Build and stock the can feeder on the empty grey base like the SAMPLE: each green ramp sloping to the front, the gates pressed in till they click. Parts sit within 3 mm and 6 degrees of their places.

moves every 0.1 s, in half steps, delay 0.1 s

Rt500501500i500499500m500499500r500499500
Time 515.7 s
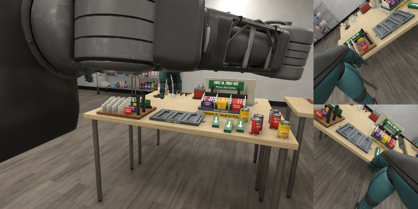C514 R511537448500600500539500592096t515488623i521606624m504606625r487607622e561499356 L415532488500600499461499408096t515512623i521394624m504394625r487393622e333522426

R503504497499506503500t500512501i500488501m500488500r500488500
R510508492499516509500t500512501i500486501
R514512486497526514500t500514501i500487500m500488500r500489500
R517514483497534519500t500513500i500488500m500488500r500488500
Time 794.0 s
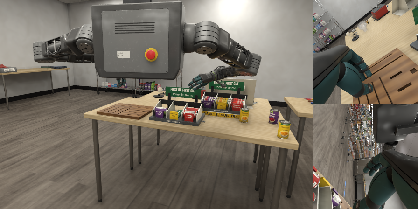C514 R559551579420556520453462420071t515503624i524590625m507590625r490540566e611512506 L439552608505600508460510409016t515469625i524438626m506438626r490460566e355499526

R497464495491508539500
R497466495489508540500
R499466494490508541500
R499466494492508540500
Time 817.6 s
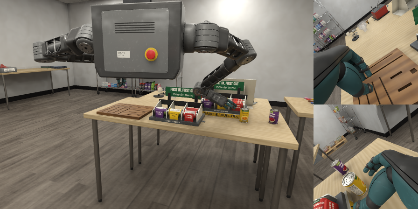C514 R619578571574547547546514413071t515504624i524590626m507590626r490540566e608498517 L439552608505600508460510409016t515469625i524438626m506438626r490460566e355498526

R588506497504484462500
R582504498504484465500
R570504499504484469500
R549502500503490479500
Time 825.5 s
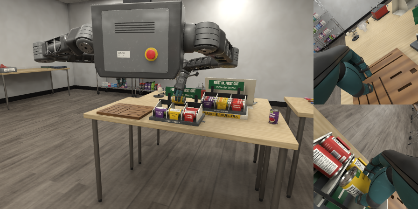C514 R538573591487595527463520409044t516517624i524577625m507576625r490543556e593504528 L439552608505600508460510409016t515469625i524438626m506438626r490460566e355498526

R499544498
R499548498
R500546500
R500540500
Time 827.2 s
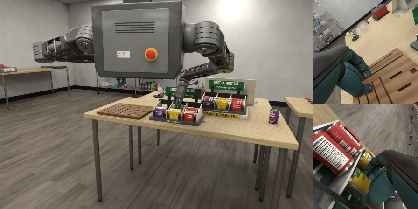C514 R538587592486596526463519409044t516516624i524576625m507575625r490543556e589511528 L439552608505600508460510409016t515469625i524438626m506438626r490460566e355498526

hold
hold
hold
hold
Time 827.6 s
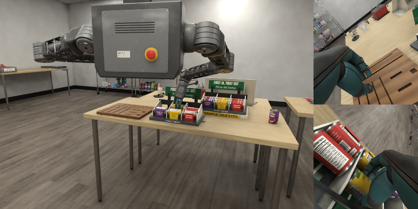C514 R538587592486596526463519409044t514517624i524576625m507576625r490543556e589511528 L439552608505600508460510409016t515469625i524438626m506438626r490460566e355498526

Rt504540487i498480496m499480494
Rt501516497i499492499m499492498
Rt500499500i500501500m500501500
Rt500497500i500503500m500503500
Rt500496500i500505500m500505500
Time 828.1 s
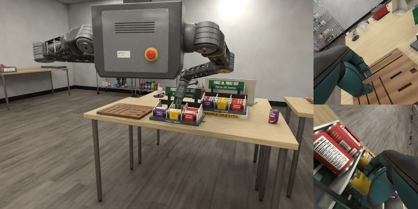C514 R538587592486596526463519409047t514514624i524577626m507576626r490543556e589511528 L439552608505600508460510409016t515469625i524438626m506438626r490460566e355498526

Rt500491500i500508500m500512500r500498504
Rt501495500i500504500m500513500r500499505
Rt501498500m500513499r500499505
R498500497t501501500m500511499r500499506
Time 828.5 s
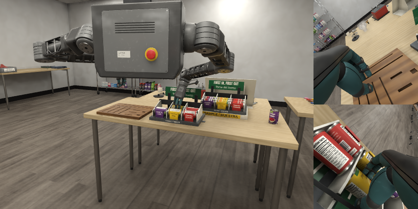C514 R539586592486596526463519409058t515510625i524584626m506582625r490541561e589510528 L439552609505600508460510409016t515469625i524438626m506438626r490460566e355498526

R497472492502498499500m500511500r500499505
R501442490501498497500t500495500i500504500m500516500
R528432485503496489500t500494500i500506500m500509500
R562446482501492478500m500498500r500500501
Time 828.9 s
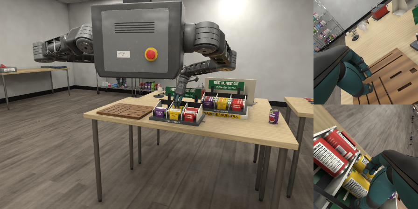C514 R539579591487596526464520409068t515508625i524586626m506596625r490540565e591508528 L439552608505600508460510409016t515469625i524438626m506438626r490460566e355498526

R589472473500488469500m500493501
R601490470499486465500
R608502465500486462500m500497500
R609502467502486461500
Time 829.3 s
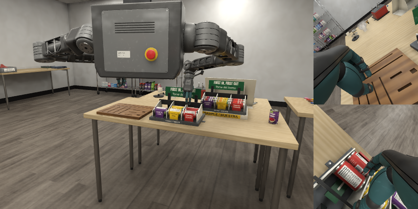C514 R557574585505596527477527407071t515504625i524590626m506590626r490540566e599501524 L439552608505600508460510409016t515469625i524438626m506438626r490460566e355498526

R609502467502486461500
R607502468500484462500
R610504469500484462500
R610504469500486462500
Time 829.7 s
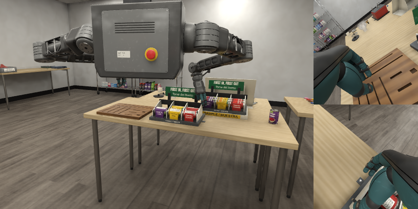C514 R580574579527592530495532405070t515504625i524590626m506590625r490540566e606497518 L439552608505600508460510409016t515469625i524438626m506438626r490460566e355498526

R612502472502486461500
R611502473502486461500
R612504475502486461500
R611504478501486464500e523488469
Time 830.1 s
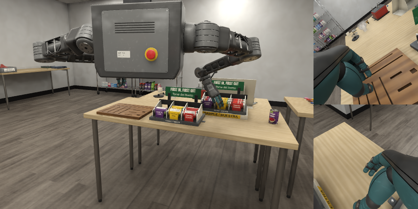C514 R603574573547582534513532406070t515504625i524590626m506590625r490540566e613494512 L439552608505600508460510409016t515469625i524438626m506438626r490460566e355498526

R612504479501486464500e521488470
R613504481501486464500e517492475
R613504481502486461500
R614504483502486461500
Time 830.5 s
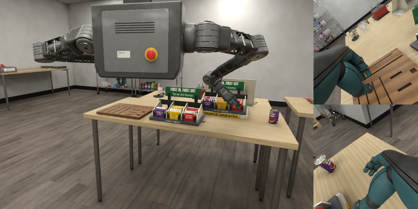C514 R629575569563566541532527409070t515504625i524590626m506590625r490540566e618493504 L439552608505600508460510409016t515469625i524438626m506438626r490460566e355498526

R615506484501486464500
R616506486501486464500
R616504486501484464500
R615504487501484464500
